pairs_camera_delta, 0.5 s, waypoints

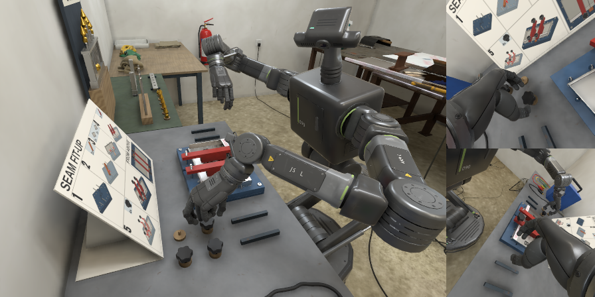R 6 -178 970, -2 84 55, 32 52 -79, 46, tips 15 16 124, 24 77 126, 6 77 125, -10 40 66, -21 39 60. L -41 172 638, -2 84 54, 95 -15 27, 50, tips 15 -14 124, 24 -79 126, 6 -79 125, -10 -40 66, -22 -39 59. Base. Camera 1353, 2 -84 -55

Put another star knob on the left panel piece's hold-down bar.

R: position x=+0 y=+0 z=+1 rotation rx=-0.1 ry=+0.0 rz=+0.0 grip=+1 thumb thumb_x=+0 thumb_y=+0 thumb_z=+0 index index_x=+0 index_y=+0 index_z=+0 middle middle_x=+0 middle_y=+0 middle_z=+0 ring ring_x=+0 ring_y=+0 ring_z=+0 little little_x=+0 little_y=+0 little_z=+0 | L: position x=+0 y=+7 z=+7 rotation rx=-0.1 ry=-0.1 rz=+0.1 grip=-1 thumb thumb_x=+0 thumb_y=-1 thumb_z=+0 index index_x=+0 index_y=+2 index_z=+0 middle middle_x=+0 middle_y=+0 middle_z=+0 ring ring_x=+0 ring_y=+0 ring_z=+0 little little_x=+1 little_y=+0 little_z=-1
